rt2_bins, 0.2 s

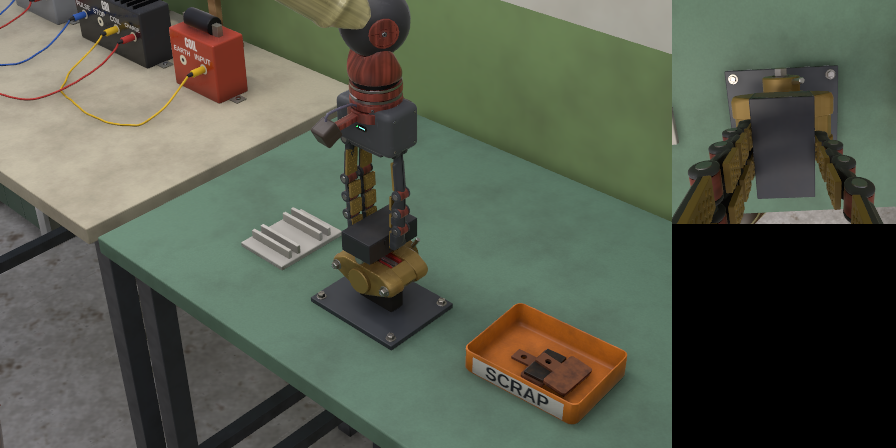R 706 -111 981, 0 0 -100, 35 -94 0, 49. Camera 230 -1146 1752, 31 77 -56, 92 -40 -4

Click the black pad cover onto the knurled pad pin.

0 128 128 124 128 128 128 178
